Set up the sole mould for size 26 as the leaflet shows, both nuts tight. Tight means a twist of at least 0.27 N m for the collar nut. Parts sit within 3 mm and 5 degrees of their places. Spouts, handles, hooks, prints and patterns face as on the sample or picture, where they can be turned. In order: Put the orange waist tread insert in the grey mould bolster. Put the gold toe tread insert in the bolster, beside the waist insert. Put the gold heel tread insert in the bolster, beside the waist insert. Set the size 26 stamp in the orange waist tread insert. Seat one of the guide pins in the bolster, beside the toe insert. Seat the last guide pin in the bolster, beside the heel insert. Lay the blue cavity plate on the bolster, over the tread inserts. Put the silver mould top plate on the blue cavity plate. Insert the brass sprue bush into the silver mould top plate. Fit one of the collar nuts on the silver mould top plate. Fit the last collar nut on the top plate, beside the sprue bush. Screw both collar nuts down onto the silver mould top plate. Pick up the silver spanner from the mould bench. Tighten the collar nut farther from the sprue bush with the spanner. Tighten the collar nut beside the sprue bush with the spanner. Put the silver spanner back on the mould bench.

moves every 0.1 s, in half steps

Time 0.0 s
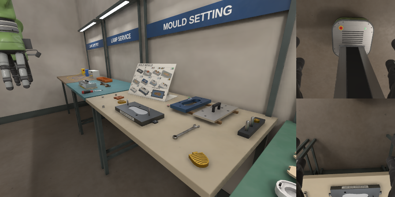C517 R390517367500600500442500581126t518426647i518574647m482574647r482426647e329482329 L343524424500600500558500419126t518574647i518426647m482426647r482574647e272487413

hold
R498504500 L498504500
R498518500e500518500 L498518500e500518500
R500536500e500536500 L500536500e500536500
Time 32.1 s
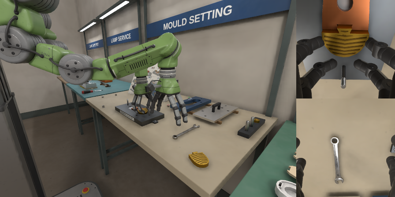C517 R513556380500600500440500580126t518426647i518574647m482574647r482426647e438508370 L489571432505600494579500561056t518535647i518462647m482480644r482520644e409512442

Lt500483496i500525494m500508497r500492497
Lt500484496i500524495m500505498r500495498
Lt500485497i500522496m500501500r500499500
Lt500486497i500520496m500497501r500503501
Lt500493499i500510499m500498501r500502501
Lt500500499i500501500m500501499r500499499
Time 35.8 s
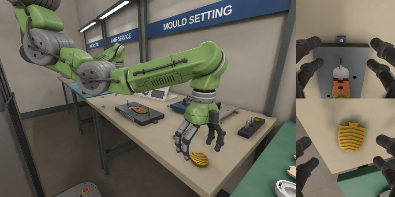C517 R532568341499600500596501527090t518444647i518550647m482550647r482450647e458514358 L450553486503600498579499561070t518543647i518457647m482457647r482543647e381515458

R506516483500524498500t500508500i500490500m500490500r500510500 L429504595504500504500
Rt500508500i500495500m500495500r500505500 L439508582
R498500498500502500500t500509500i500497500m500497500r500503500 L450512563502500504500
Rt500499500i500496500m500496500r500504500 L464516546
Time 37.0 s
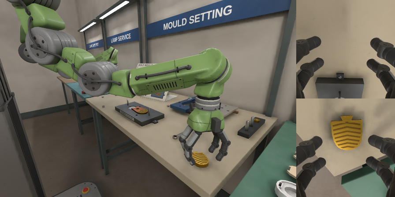C517 R535572339500600500599500517065t518459647i518540646m482540646r482460646e460514357 L435556507500600500579500561070t518543647i518457647m482457647r482543647e376515462

R505532506500498498500
R498526502
hold
hold
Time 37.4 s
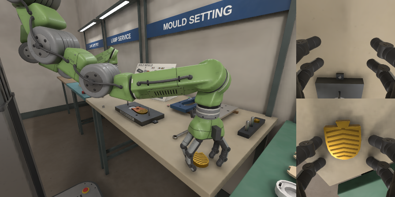C517 R535577340500600500598500518065t518459647i518540646m482540646r482460646e460515357 L435556507500600500579500561070t518543647i518457647m482457647r482543647e376515462

R498498500
hold
R498498500
hold
R498498498
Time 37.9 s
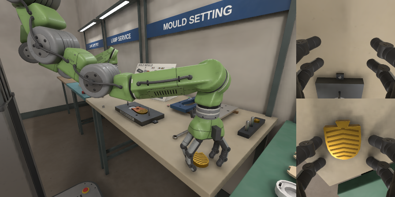C517 R536578340500600500598500518065t518459647i518540646m482540646r482460646e460515357 L435556507500600500579500561070t518543647i518457647m482457647r482543647e376515462

R498498498500500502500t500503500i500497500m500497500r500503500
Rt500508500i500491500m500491500r500509500
Rt500512500i500488500m500488500r500512500
Rt500512500i500488500m500488500r500512500
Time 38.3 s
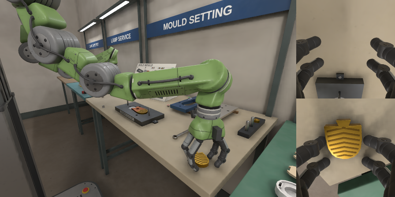C517 R535578340499600500598501518048t518468647i518532646m482531646r482469646e460515357 L435556507500600500579500561070t518543647i518457647m482457647r482543647e376515462

Rt500502500i500498500m500498500r500502500
Rt500509497i500486496m500488496r500512496
Rt500519493i500470489m500475490r500525490
Rt500526490i500463484m500468486r500532486
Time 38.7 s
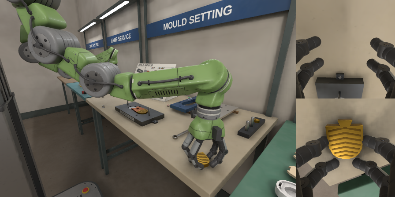C517 R536578340499600500598501518044t518470646i518530646m482512640r482488640e460515357 L435556507500600500579500561070t518543647i518457647m482457647r482543647e376515462

Rt500525491i500464486m500478491r500521491
Rt500530489i500458483m500486495r500514495
Rt500529490i500459484m500488497r500512497
Rt500528490i500461485m500490496r500511496
Rt500526492i500464487m500492497r500508497
R498494500t500522494i500469490m500496499r500504499
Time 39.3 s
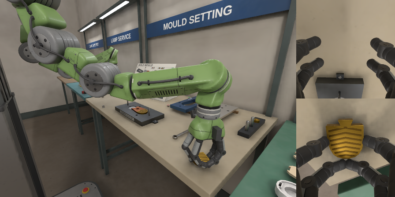C517 R535578340500600500598500518043t518471646i518530646m482506640r482494640e460515357 L435556507500600500579500561070t518543647i518457647m482457647r482543647e376515462

R496480502t500520495i500471491m500499499r500502499
R495464507500496500500t500518495i500473492m500501500r500500499
R484452524500480498500t500516496i500476493m500503501r500497501
R470448545500460500500t500515496i500478494m500504501r500496501
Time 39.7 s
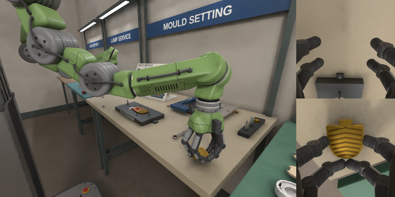C517 R535572342500600500597500524044t518470647i518531647m482508641r482493641e459515358 L435556507500600500579500561070t518543647i518457647m482457647r482543647e376515462

R455456573500438500500t500514497i500479495m500504502r500496502
R447466593500420500500r500497501
R439478604500410502500t500515496i500477494m500499500r500499500
R440480608500406502500m500499499r500501500
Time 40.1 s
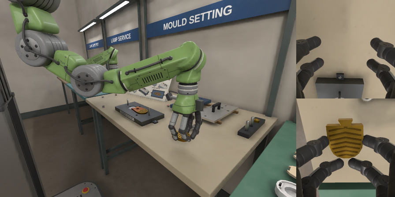C517 R525565359501600499572500569045t518470647i518531647m482511642r482489642e448516365 L435556507500600500579500561070t518543647i518457647m482457647r482543647e376515462

R444482610500404502500
R448482611500404502500i500479494m500501500r500499500
R452482613500404502500
R455480617502404502500
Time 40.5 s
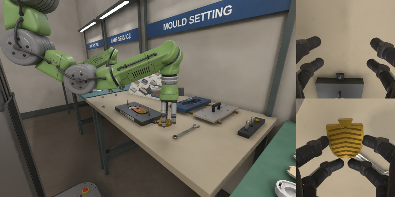C517 R514562382501600499513501599045t518470647i518531647m482511642r482489642e439516371 L435556507500600500579500561070t518543647i518457647m482457647r482543647e376515462

R451480617502406502500
R445482618502406502500
R441484618500406502500
R437484616500406502500i500478494m500499500r500501500
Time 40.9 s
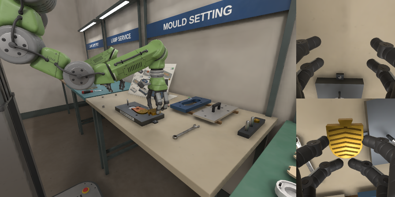C517 R504558406500600499448501585045t518470647i518531647m482511642r482488642e435513376 L435556507500600500579500561070t518543647i518457647m482457647r482543647e376515462

R432484615502406502500
R428488611502406502500
R424488608502404500500
R421488602502406500500
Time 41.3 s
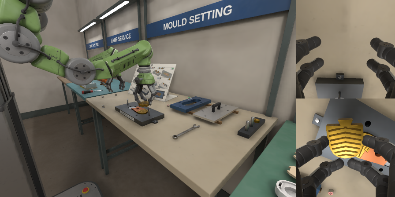C517 R490556430500600499406501533044t518470647i518531647m482510642r482489642e432510382 L435556507500600500579500561070t518543647i518457647m482457647r482543647e376515462

R418486594502406502500
R418488590500406502500t500514496i500479494m500501500r500499500
R424494591500408500500
R436506590502414500500
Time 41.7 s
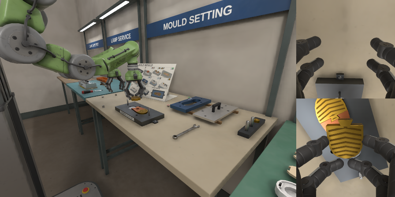C517 R474554450501600499406500467045t518470647i518531647m482511642r482489642e429507388 L435556507500600500579500561070t518543647i518457647m482457647r482543647e376515462

R456532566502438502500e499482532 Le502502502
R475554538502464502500t500515496i500477494m500499500r500501500
R489558515502486500500t500516496i500477493r500502500
R496546502502496500500
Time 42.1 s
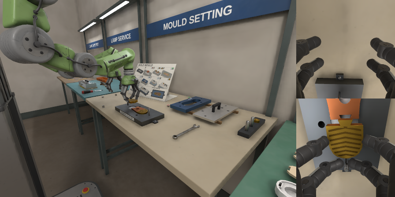C517 R467564460500600499421500439044t518470647i518531647m482510642r482489642e429507393 L435557507500600500579500561070t518543647i518457647m482457647r482543647e376515462

R500524498
Rt500515496i500478494r500499500
Rt500514496i500479494m500501500
R500498498m500502501r500498501
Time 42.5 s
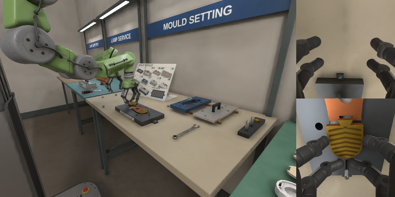C517 R467567460500600500421500439045t518470647i518531647m482510642r482489642e429508393 L435556507500600500579500561070t518543647i518457647m482457647r482543647e376515462

Ri500480495
Ri500479494m500501500
R500498496r500501499
hold
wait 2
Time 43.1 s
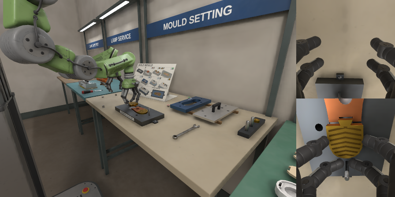C517 R467567460500600500421500439045t518470647i518531647m482512642r482490642e429508393 L435556507500600500579500561070t518543647i518457647m482457647r482543647e376515462

R500502498t500515496i500478494m500499500
R500506496500502500500
hold
hold
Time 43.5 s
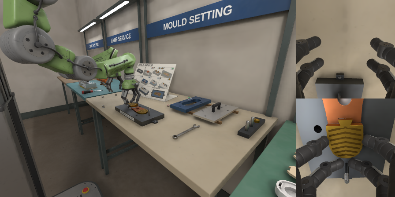C517 R467568459500600500420500440044t518470647i518531647m482511642r482490642e429509392 L435556507500600500579500561070t518543647i518457647m482457647r482543647e376515462

hold
R498504500502498502500
R498510500
R498508498
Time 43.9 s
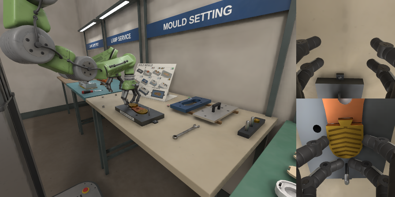C517 R467570460499600501421500439044t518470647i518531647m482511642r482490642e429509392 L435556507500600500579500561070t518543647i518457647m482457647r482543647e376515462

R498502498
hold
hold
R500504498
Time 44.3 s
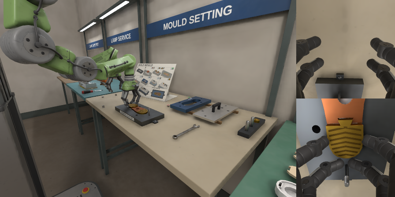C517 R467570460499600501421500439044t518470647i518531647m482511642r482490642e429510392 L435556507500600500579500561070t518543647i518457647m482457647r482543647e376515462

R500510498
R500508498
hold
hold
R498502498t500507498i500489498
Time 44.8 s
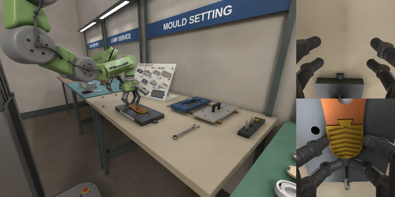C517 R467572460499600501421500439044t518470647i518531647m482511642r482490642e429510392 L435556507500600500579500561070t518543647i518457647m482457647r482543647e376515462

Rt500501500i500500501
Rt500499500i500501500m500501500r500499500
Rt500499500i500502500m500502500r500498500
Rt500498500i500502500m500503500r500497500
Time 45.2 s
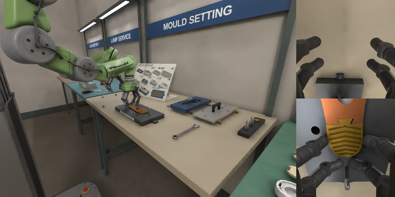C517 R467572460499600501421499439048t518468647i518532647m482511642r482489642e429510393 L435556507500600500579500561070t518543647i518457647m482457647r482543647e376515462

Rt500497500i500503500m500504500r500496500
Rt500491500i500509500m500516503r500484503
Rt500488499i500513500m500522504r500478504
Rt500490499i500513500m500520504r500480504
